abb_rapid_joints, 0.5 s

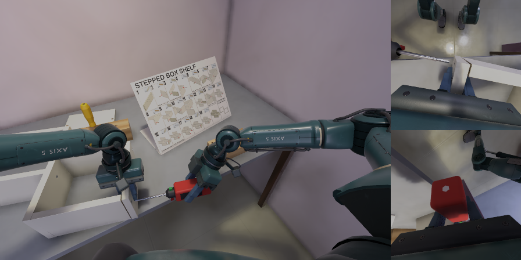R joints 61 55 -88 110 -85 49 144, 379 -115 76, -5 60 -80, -98 14 17, 42. L joints 88 15 -114 84 -79 71 -123, 430 48 69, -19 3 -98, 15 99 0, 18. Torso joints 404. Base. Head -22 42. Camera 107 -31 578, 69 -28 -67, -37 -93 0
T_ROB_R: MoveAbsJ [60.6,55.2,-87.5,110.0,-84.5,49.0,144.4], vmax, fine, tool0;
T_ROB_R: g_MoveTo 41.8;
T_ROB_L: MoveAbsJ [87.9,14.8,-114.3,83.8,-79.3,70.7,-122.8], vmax, fine, tool0;
T_ROB_L: g_MoveTo 18.0;
Set_torso [403.7];
Set_base [0.0,0.0,0.0];
Set_head [-21.9,42.0];

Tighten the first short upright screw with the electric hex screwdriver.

T_ROB_R: MoveAbsJ [60.8,54.2,-87.6,110.1,-85.4,48.8,145.9], vmax, fine, tool0;
T_ROB_R: g_MoveTo 31.8;
T_ROB_L: MoveAbsJ [87.9,14.8,-114.3,83.8,-79.4,70.8,-123.0], vmax, fine, tool0;
T_ROB_L: g_MoveTo 0.0;
Set_base [0.0,0.1,0.0];
